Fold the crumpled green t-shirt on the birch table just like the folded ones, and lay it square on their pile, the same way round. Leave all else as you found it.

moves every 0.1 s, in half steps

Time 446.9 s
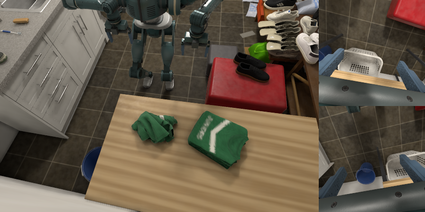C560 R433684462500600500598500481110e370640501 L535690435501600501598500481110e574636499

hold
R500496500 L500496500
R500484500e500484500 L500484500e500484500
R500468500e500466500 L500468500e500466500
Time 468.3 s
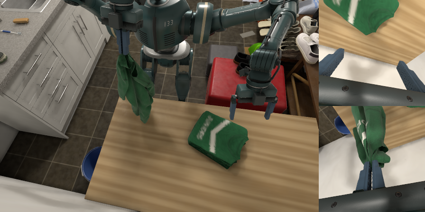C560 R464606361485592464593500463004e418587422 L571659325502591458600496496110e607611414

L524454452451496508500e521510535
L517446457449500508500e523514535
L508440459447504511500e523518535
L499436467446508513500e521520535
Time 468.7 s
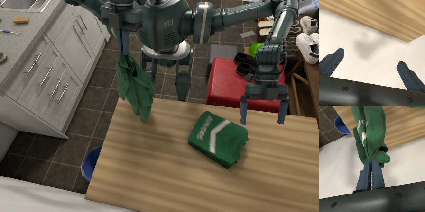C560 R464606361485592464593500463004e418587422 L575647313496565424600503498110e612614422

L490430478444514515500e523526535
L486426489445518517500e524532532
L480426498447522520500e525540530
L469428510447528520500e522546523
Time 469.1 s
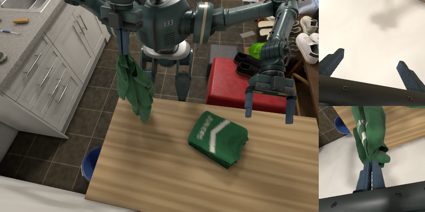C560 R464606361485592464593501463004e418587422 L573633310481533407598512484110e617621429

L458430524449534520500e521550519
L463436529452536523500e520558512
L490452520460530526500
L513468505468524528500
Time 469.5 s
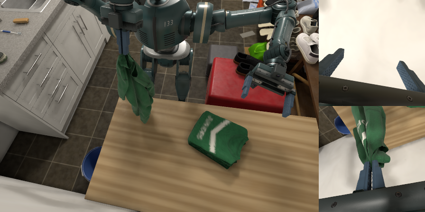C560 R464606361485592464593500463004e418587422 L566618315454489412586518453110e621634432

L515478499470524527500e505568475
L498488500473528521500e501566465
L477496501476532518500e493566456
Re502498500 L458502504477536514500e486556448
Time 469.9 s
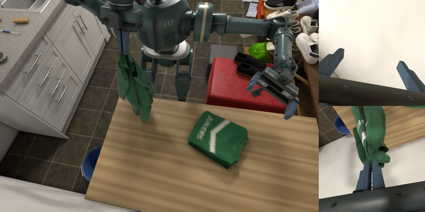C560 R464606361485592464593500463004e418587422 L565615315441463429570520431110e621649424

L440504506480540508500e483544445
L420502514479544502500e475532434
L406510519480546496500e469522430
L403512525483546492500e468512436
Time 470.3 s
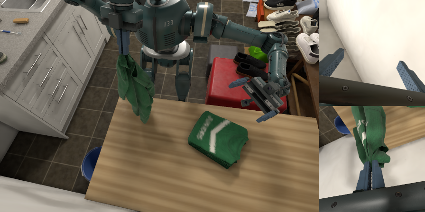C560 R464606361485592464593501463004e418587422 L548616318423453457544509410110e616656411

L400514530484548487500e464500435
L401518537486548481500e462492437
L404522541486546477500e461482441
L409524545487544473500e460474445
